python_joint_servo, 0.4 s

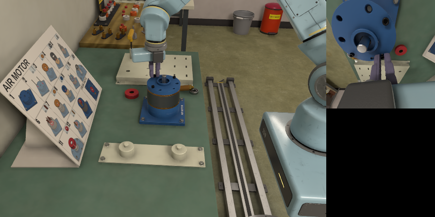R joints 50 43 36 103 -50 53 -115, 523 -225 114, 0 -2 -100, 96 26 -1, 8. Torso joints 586. Base. Camera 463 624 574, 3 -81 -58, -100 -5 2
arm.servo_j([0.869, 0.749, 0.621, 1.799, -0.867, 0.923, -2.002])
arm.gripper.move(0.008)
torso.move(0.586)
base.move(0.000, 0.000, 0.000)

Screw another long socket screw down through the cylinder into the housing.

arm.servo_j([0.741, 0.703, 0.438, 1.801, -0.681, 0.853, -1.214])
arm.gripper.move(0.000)
